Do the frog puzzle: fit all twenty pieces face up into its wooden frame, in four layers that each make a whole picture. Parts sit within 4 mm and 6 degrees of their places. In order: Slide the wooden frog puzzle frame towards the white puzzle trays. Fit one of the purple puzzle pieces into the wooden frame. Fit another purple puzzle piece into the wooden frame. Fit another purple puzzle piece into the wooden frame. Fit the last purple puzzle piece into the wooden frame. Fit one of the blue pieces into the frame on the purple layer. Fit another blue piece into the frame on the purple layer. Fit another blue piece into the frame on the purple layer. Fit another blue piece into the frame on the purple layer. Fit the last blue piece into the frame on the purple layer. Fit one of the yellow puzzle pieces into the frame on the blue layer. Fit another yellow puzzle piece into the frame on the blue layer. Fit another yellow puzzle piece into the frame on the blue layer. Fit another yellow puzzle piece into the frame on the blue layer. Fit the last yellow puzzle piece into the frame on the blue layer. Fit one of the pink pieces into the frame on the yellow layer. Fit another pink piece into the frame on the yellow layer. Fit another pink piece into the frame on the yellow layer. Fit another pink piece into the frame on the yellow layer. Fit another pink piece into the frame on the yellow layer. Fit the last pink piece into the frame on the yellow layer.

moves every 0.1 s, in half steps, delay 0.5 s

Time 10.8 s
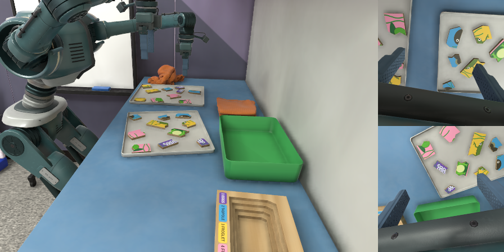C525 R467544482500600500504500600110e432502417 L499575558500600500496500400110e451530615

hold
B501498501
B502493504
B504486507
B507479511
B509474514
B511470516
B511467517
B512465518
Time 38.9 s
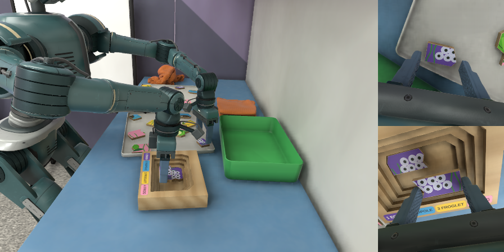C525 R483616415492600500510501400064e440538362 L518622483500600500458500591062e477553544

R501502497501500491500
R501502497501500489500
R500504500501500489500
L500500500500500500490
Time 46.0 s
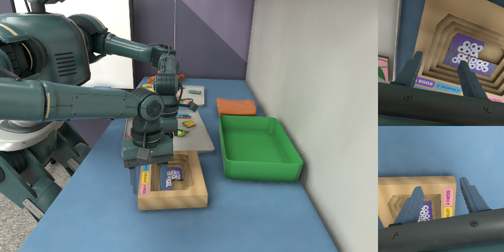C525 R477606393500600500405500470059e421533347 L488609445501600500526500403057e479551519

R502500590 L529484623501466502500e469488607
R502500590 L529484623500466500500
R502502590502500499500 L527484624500466500500
R502502590 L527486624502466499500
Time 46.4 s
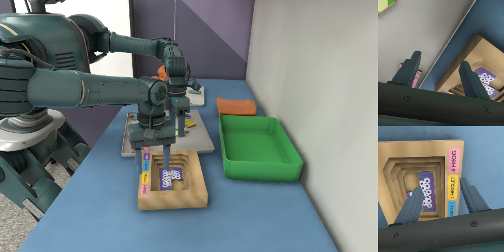C525 R477605412500600500405500470059e433532355 L494603471502600500549499413062e478548544

R502504590 L529490623503466501500
R502506590 L529490623501466502500
R502506590 L529490623500466500500e446484566
R502506590e538504578 L528492625500466500500
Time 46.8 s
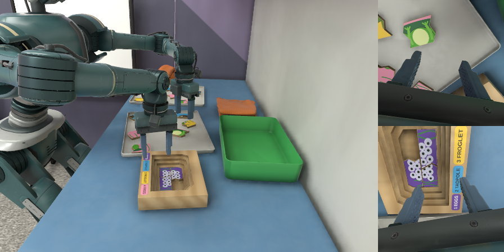C525 R478605431500600500405500470059e444532366 L500599497501600500569499427062e470545566

R502508590e532502580 L529492623500466500500
R502510590 L529494623500466500500e452498541
R501512588 L529494623502466499500e460492532
R501512588 L529494623502466499500
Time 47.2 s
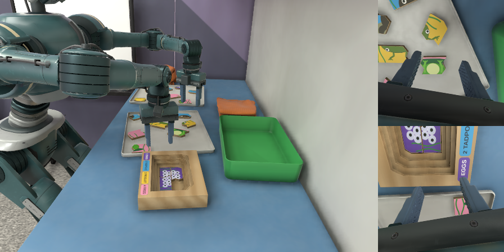C525 R478606450500600500405500470059e454534381 L506597523501600500585499447062e459543582

R500518584 L527502624501466502500
R501518582 L529502623500464500500
R501520569 L529502623500466500500
R501520554 L529502623500466500500
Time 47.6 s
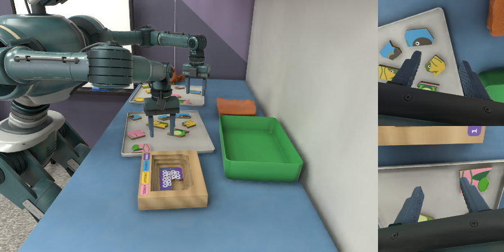C525 R479608469500600500405500470059e460534399 L512595550501600500595499470062e449542591

R502520537 L527508615500468500500
R501520523 L524514601500472500500
R501514510 L521518577502478499500
L514520550502486499500e515500489
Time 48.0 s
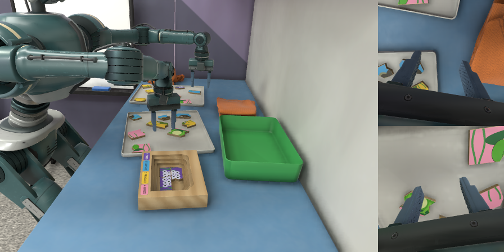C525 R478612486500600500405500470059e462538415 L518596576500600500600500495062e445542594

L508516525502492499500
L505506509
hold
hold
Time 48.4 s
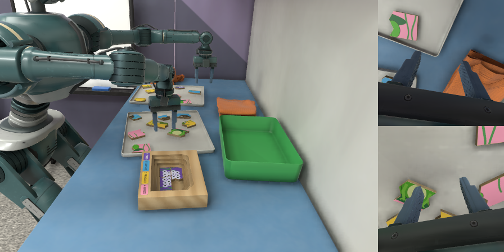C525 R479616492500600500405500470059e462541421 L522598598500600500599500516062e448543592

hold
B500502503
B500507510
B500515520
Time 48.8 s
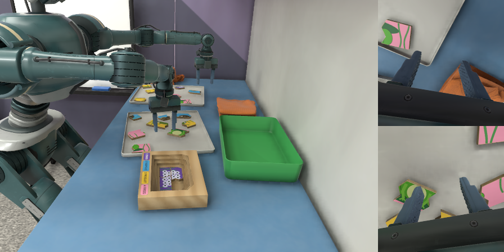C525 R479616492500600500405500470059e462541421 L523600602500600500598500520062e449542591

B499523529
B499529537
B499532542
B499533543
B499532542
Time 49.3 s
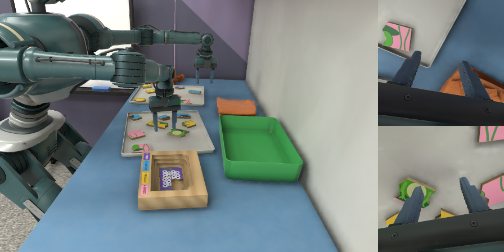C525 R479616495500600500405500468059e464541426 L521600606500600501598500521062e446542595

B499528537
B499522531
B500515521
B500508511
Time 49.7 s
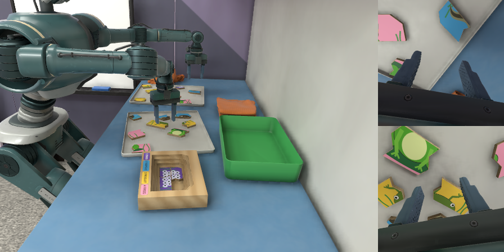C525 R477616518500600500409500457059e470541449 L507600633500600501595500532062e433542615

hold
hold
hold
hold
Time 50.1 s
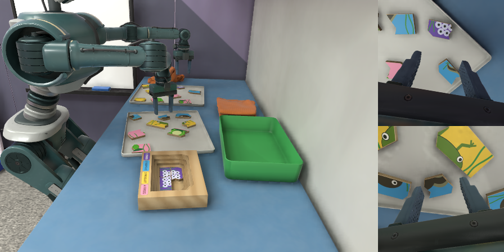C525 R473616539500600500414500448059e473541468 L491600656500600500591500542062e421542629

hold
hold
L500516500
L500536500
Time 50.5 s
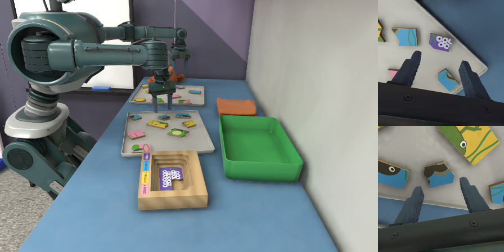C525 R473616541500600500415500447059e474541468 L490600658500600500590500543062e420542630

L499562498
L499574498
L499566498
L499546498497500499500
L499524498
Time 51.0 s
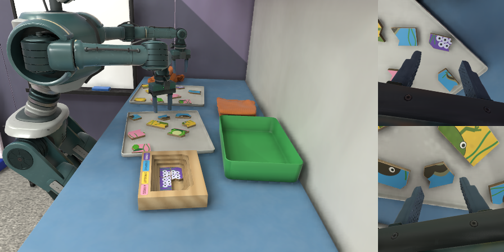C525 R473616541500600500415500447059e474541468 L490602658500600501590499543062e420544630

L500508500500500500500
hold
hold
R501520497500498500500 L498512501
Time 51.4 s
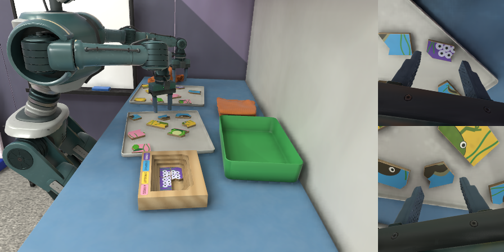C525 R473616541500600500415500447059e474541468 L489615658500600501590500543062e421548629

R501536497500496500500 L496524501
R501536497 L498528501
R500524500 L500522500
R500514500 L500512500
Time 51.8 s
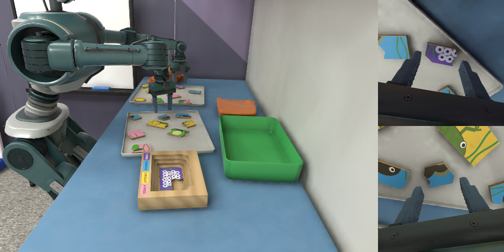C525 R473616541500600500415500447059e474541468 L489617658500600500590500543062e422549629

R500508500 L500506500
L500502500
hold
R500498500500500500482 L500500500500500500484
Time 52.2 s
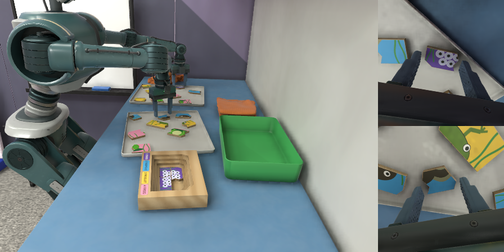C525 R473622541500600500416500446059e473545469 L489622658500600500590500543062e422551628

hold
hold
hold
hold
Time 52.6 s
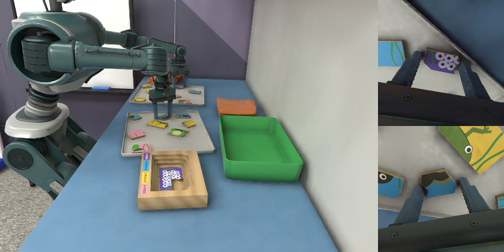C525 R473624541500600500416500446059e473546469 L489623658500600500590500543062e422551628

hold
R502494499 L500484500500502500490
R502484499 L500468494500506500500
R500472494500496500500 L504460467500528500500
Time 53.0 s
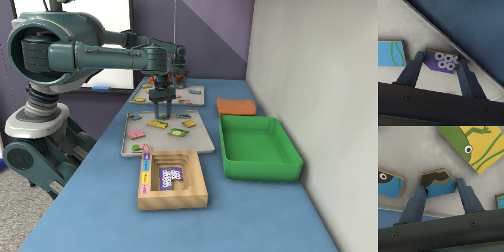C525 R473624541500600500416500446049e473546469 L489623658500600500591500543054e422551628

R497466484500494500500 L508462434500554500500
R495466464500486500500 L512468408501576497500e476480512
R495468445500480500500 L512474395501588497500e488480508
R495470432501474502500 L513478391501592497500e497490503
R494474424499472503500 L514480388499592498500e506498498
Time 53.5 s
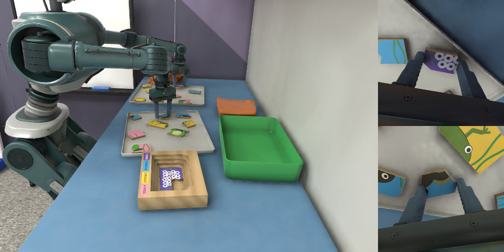C525 R473621540500600500416500446049e474544468 L489619657500600500592500539054e420549629

R492478418498470501500 L514484388499592498500e511500494
R492482416498468501500 L515486390501592497500e520502491
R492484416500468500500 L515488390503592497500e528498489
R494488418500468500500 L515490390503592497500
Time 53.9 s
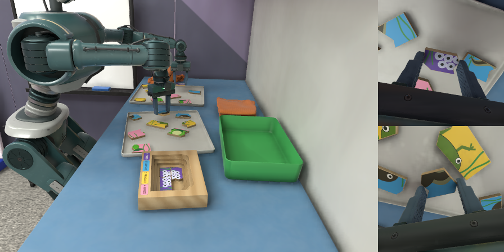C525 R472614532500600501423501436049e476538457 L492613638502600501599498483054e417546631

R494488418498468501500 L514488388503592497500
R494490416498470501500 L514490388504592499500
R491490415500470500500 L515490390504592499500
R491492415500468500500 L515490390503592497500
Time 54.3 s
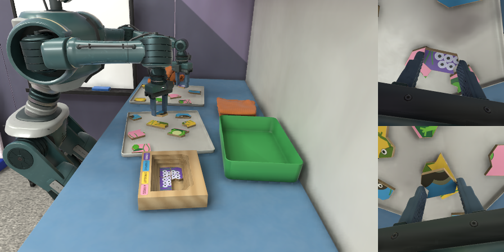C525 R470610514500600500439500421049e477534440 L495610614504600500566498425054e421546629

R494494416498468501500 L515492390503592497500e557496461
R494496416498468501500 L514494388505592496500
R494500416500468500500e455492420 L514494388505592496500
R492502416500468500500e450494424 L513496391506592498500
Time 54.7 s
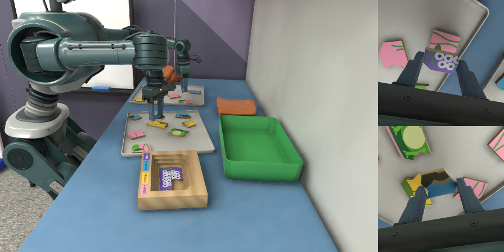C525 R469607497500600500459500409049e474531422 L498607590505600500504500400054e431547624

R493504420498470501500 L515496390508592498500
R494508428498474501500 L515496390507592496500
R496512442500480500500 L514496388507592496500
R497516457500484500500 L515498390507592496500
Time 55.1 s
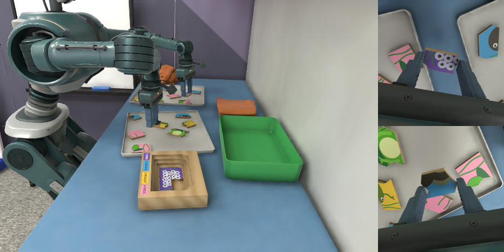C525 R467606479499600501482500402049e465530404 L502606567507600499440504420054e443546615

R497518472497490499500 L515500390508592498500
R499516485497494499500 L515502390508592498500e541490411
R500510494500498500500 L512504389507592496500
L513506391509592495500
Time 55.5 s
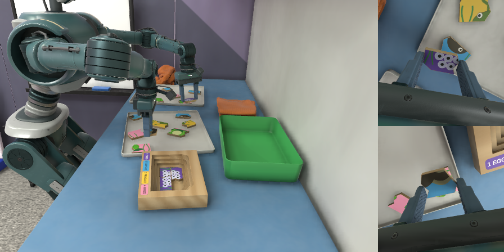C525 R466607463499600501502501400049e455531390 L505605543509600499403508476054e455547600

L512512400510584497500
L512516414508572498500
L508518441503550497500
L505518463501532497500
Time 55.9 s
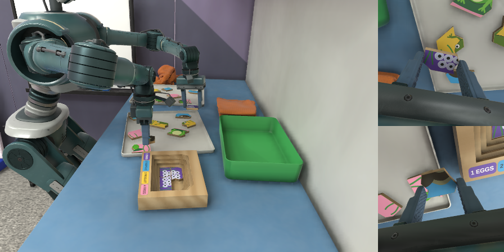C525 R466610458500600500509500400049e452533387 L508605520510600499410509542054e464545581

L501512485
L500504494500504500500
hold
L500500500500500500500
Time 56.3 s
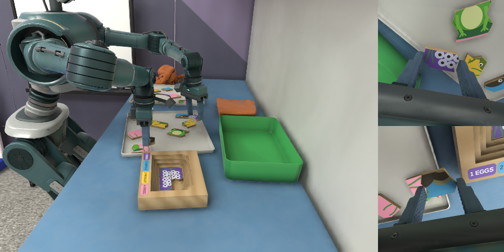C525 R466611458500600500509500400049e452533387 L511608500511599500447506585054e467547563

hold
B500496495
B499490485
B498483474
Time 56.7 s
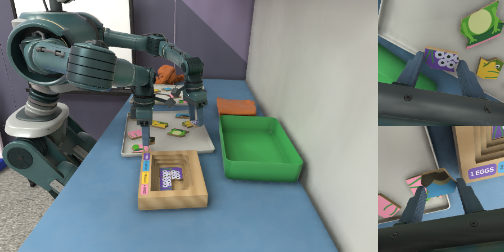C525 R466611458500600500509500400049e452533387 L511610496512599499456506589054e467548561

R499500498 L499500498 B498477465
B498472458
B497468453
B496466449
B496465448
B496466449
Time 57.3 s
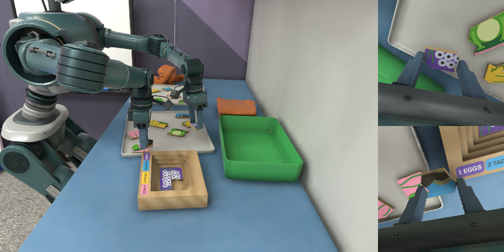C525 R463611449500600500504500400049e444533377 L511610485512599498460506592054e471548549

B497468452
B497472457
B498477465
B498483474
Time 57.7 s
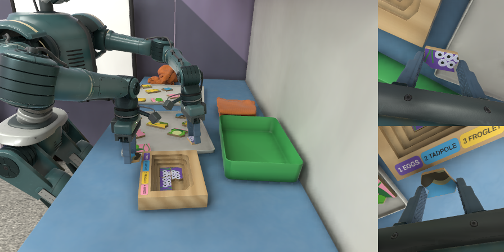C525 R454611424500600500489500401049e425533355 L507610453511599497474506596054e476548522

B499490485
hold
hold
L504518499511500501500 B500500500
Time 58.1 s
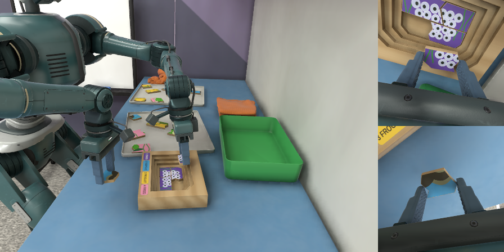C525 R443611402500600501476501403049e405533338 L499610423511599496487506599054e478548497

L505536496523498501500
L503544495521498500500
L504538501510500499500
L503530503
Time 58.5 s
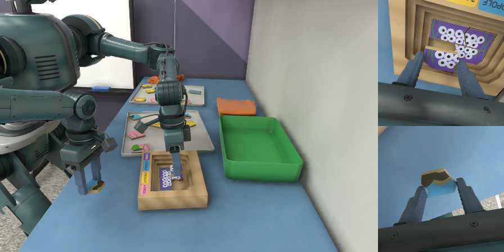C525 R439611396500600501472501404049e401533335 L496610416511599495491506599054e478548492

L500520500
L499510498498500501500
L497504499497500503500
L497502499494500506500
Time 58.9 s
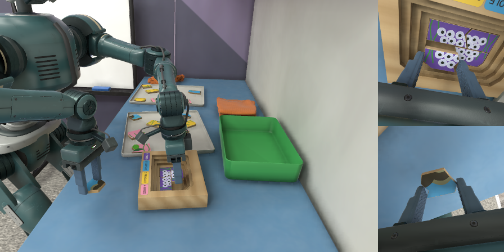C525 R439611396500600501472500404049e401533335 L496616415511599507490494599054e473551483

L499504498492500509500
L500506500491498511500
L500508500492498509500
L500504500496500506500
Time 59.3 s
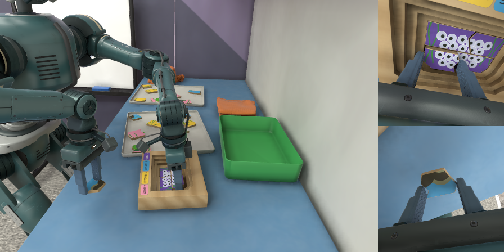C525 R439611396500600500472500404049e401533335 L497620415510599507490494599054e473552483

hold
hold
L500500500500500500510
L500500500500500500505
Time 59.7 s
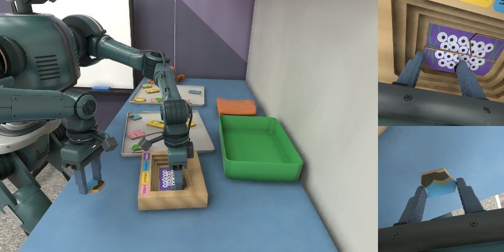C525 R439611396500600500472500404049e401533335 L496621415504600501490499599054e474554485

L500498500
hold
hold
R503494503 L500490500
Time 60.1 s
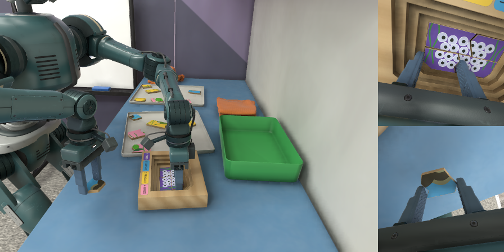C525 R439611396500600500472500404049e401533335 L496621415502600500490500599054e474554486

R508488506500498500500 L499478504
R518484511500496500500 L502466525500494500500
R531486517500492500500 L503460547500484500500
R544488526500490500500 L503462581500474500500e533474588
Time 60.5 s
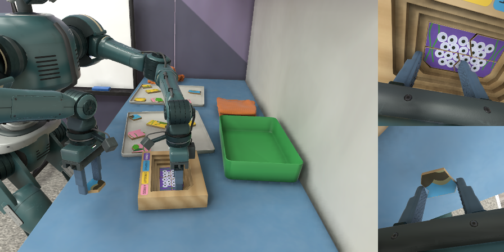C525 R439611396500600500472500404049e401533335 L496621415502600500490500599059e474554486

R555490533500488500500 L504468610500466500500
R563494539500486500500 L504476629500460500500
R569496543500484500500 L503484632500458500521
R570500542499482498500 L503490633502458499500
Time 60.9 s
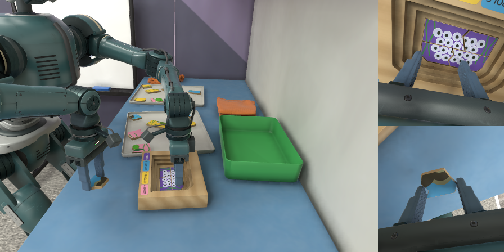C525 R442608398500600501475500403049e404531337 L496615420502600500485500599059e477551492

R570502542501482497500 L503492633503458501500e486490626
R570504542502484499500 L503494633501458502500e475486626
R569506543500484500500 L503498633500458500500e464492623
R563510539499484498500 L501502634500458500500e453494620
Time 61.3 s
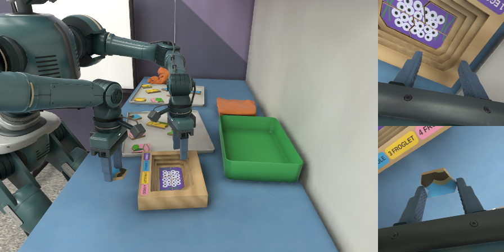C525 R455607406499600500485500401049e418531344 L497610445503600500459501591059e482548518

R557512534499486498500 L501502634501458502500e445492610
R547514527500490500500 L503502633501458502500e437488604
R536516522500492500500 L503506633501458502500
R523514513499494498500 L503508632500458500500
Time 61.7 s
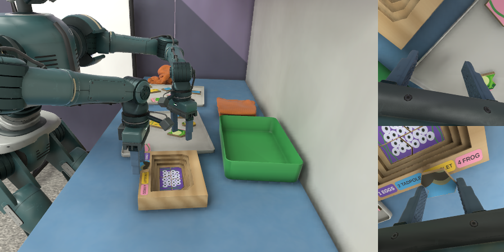C525 R470607415499600500498500400049e430532355 L497608473503600500433501574080e477546545

R513514508 L503510632500458500500
R505508503 L502514630501458502500
L501516628501460502500
L502522617500464500500
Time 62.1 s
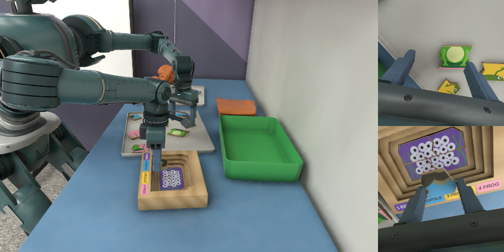C525 R481610421499600500506500400049e437535363 L497609501502600500414501550080e463544567

L501524601500468500500
L501526569501478502500
L500524540501488502500
L501516516500494500500
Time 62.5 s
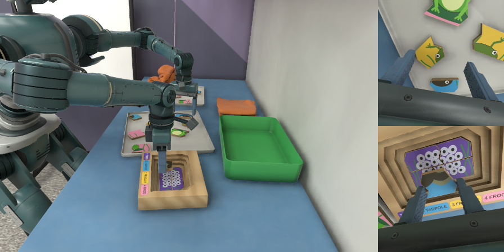C525 R482612422500600500508500400049e438536365 L498612529501600500402501522080e447543582

hold
L500500500
hold
R500504500 L500502500
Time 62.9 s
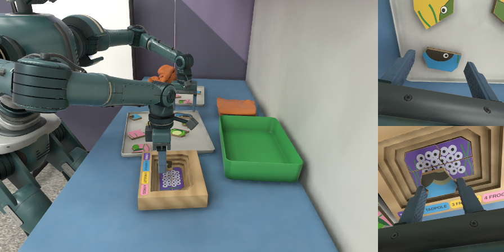C525 R482612422500600500507500400049e438536365 L498617545500600500400500505080e439542587

R499520496502498499500 L497514499
R498534494 L496528499
R498532494 L497528499
R499522496 L500522500
R497510499 L500514500
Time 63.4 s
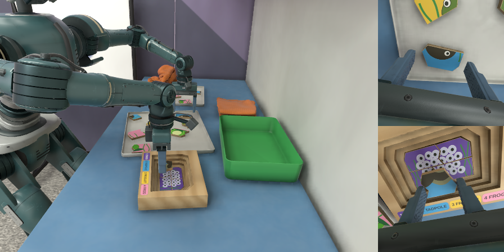C525 R482612422500600500507500400049e438536365 L498618545501600500400501503080e438542587

R497504499
R497500499 L500502500
hold
hold
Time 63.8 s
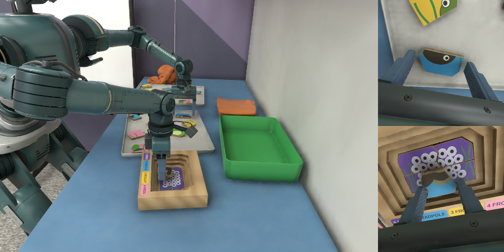C525 R482618421500600501508501400049e438539365 L497623545501600500400501503080e439543586

L500500500500500500483
R500500500
hold
R499502498
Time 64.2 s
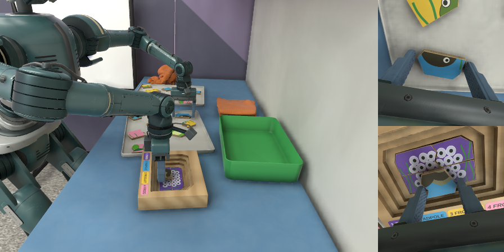C525 R481619421500600501508501400049e437539364 L497624545501600500400501503080e440543586

hold
R500502500
R500502500
hold
